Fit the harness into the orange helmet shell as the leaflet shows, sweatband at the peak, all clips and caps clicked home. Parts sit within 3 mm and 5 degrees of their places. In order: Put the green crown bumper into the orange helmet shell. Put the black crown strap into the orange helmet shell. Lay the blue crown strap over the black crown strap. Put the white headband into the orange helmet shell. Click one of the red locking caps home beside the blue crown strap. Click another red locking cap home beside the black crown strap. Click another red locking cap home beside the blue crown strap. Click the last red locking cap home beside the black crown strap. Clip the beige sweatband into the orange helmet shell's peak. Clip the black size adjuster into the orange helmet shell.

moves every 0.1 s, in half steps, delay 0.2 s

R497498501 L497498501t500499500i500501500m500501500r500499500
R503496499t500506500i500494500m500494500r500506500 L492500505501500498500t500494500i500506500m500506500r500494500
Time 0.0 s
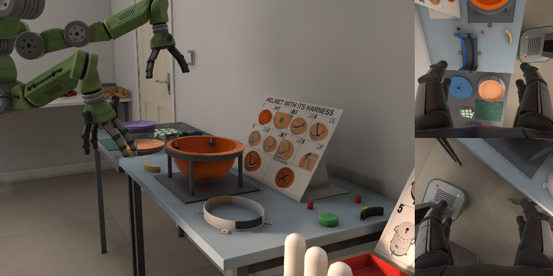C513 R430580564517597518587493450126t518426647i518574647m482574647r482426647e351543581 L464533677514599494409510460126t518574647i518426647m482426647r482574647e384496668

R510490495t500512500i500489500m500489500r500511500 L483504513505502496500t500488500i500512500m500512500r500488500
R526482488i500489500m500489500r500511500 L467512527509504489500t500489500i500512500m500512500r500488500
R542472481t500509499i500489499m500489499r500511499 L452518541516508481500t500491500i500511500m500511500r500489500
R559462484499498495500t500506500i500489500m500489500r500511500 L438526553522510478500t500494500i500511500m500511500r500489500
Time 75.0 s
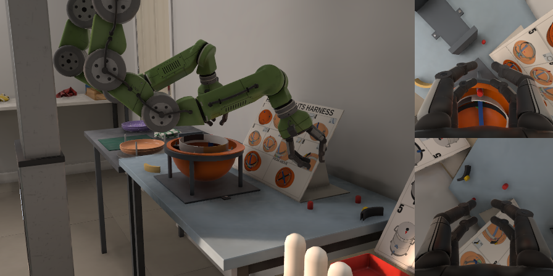C513 R575588547545589499412545519025t518480647i518520647m482520647r482479646e473547533 L512573646521594526594487470026t519521647i518479647m482479646r482521647e427542621

R499574483473470549500 L486490613510474457500t500499500m500501500r500499500
R498554487482478534500 L467488609506474455500i500501500
R495532492491488518500 L452488604503476455500
R495514497 L441490595504478458500m500501500r500499500
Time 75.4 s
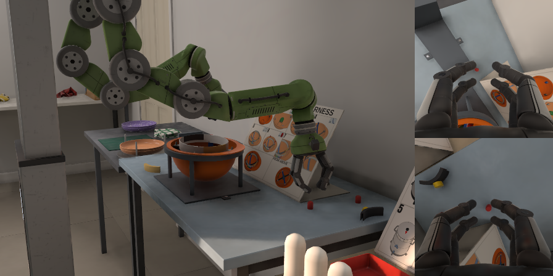C513 R575605543511598483401509489025t518480647i518520647m482520647r482479646e492539537 L514571669539584537592463486027t519522647i518478647m482478646r482522647e421548623

L438492580504480463500
R496500500500500500500 L452494557501486471500
L467496536502490480500
L485498517
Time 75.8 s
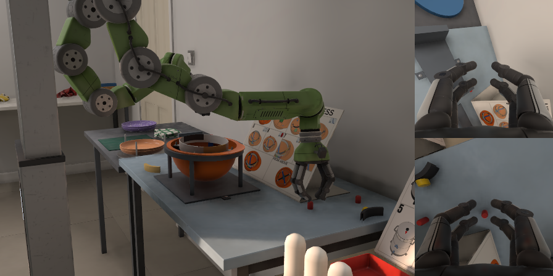C513 R574610542504598480401500483025t518480647i518520647m482520647r482479646e497537538 L504568689555570546579438499026t519521647i518479647m482479646r482521647e409553620

L495498504502498497500
hold
hold
hold
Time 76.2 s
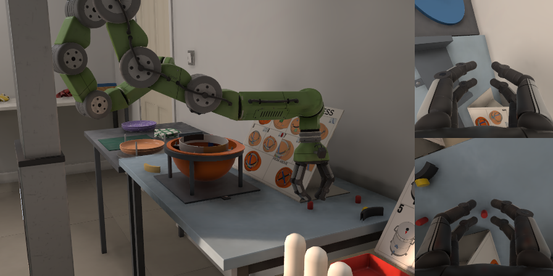C513 R574610542503598480401500483025t518480647i518520647m482520647r482479646e497537539 L500568694559564549573431502026t519521647i518479647m482479646r482521647e406554618

L497500501
R497496501
hold
hold
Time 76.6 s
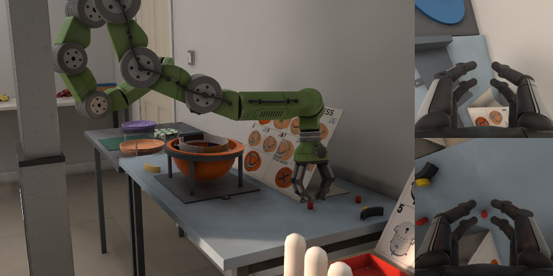C513 R574610542504598480401500483025t518480647i518520647m482520647r482479646e497537539 L500568694559564549573431502026t519521647i518479647m482479646r482521647e406554618

hold
R497504498
R497510498
R498520496
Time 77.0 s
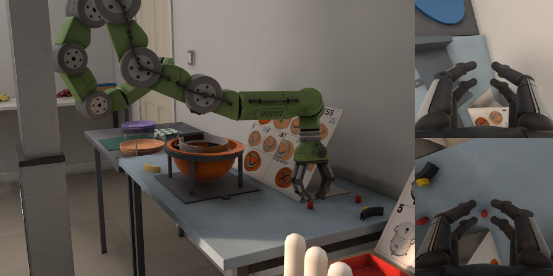C513 R574610542504598480401500483025t518480647i518520647m482520647r482479646e497537539 L500568694559564549573431502026t519521647i518479647m482479646r482521647e406554618

R498524496498498499500
R498524496
R498516499
hold
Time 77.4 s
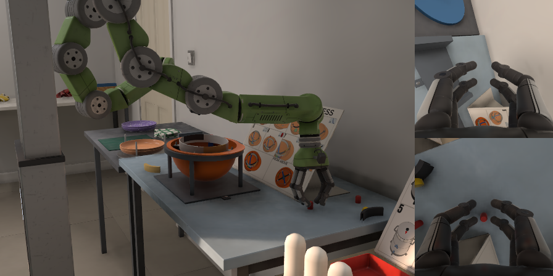C513 R574614541504598479402500483025t518480647i518520647m482520647r482479646e497538539 L500568694559564549573431502026t519521647i518479647m482479646r482521647e406554618

R498500499
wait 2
Rt500505500i500494500m500495500r500505500
hold
Rt500505500i500494500m500495500
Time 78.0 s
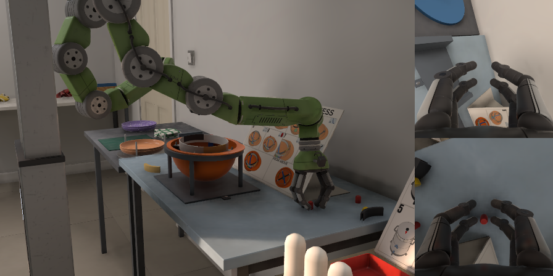C513 R574616541504598479402500482025t518480647i518520647m482520647r482479646e498538539 L500568694559564549573431502026t519521647i518479647m482479646r482521647e406554618

Rt500505500i500494500m500495500r500505500
Rt500505500i500494500m500495500r500505500
Rt500505500i500494500m500495500r500505500
Rt500505500i500494500m500500499r500500499
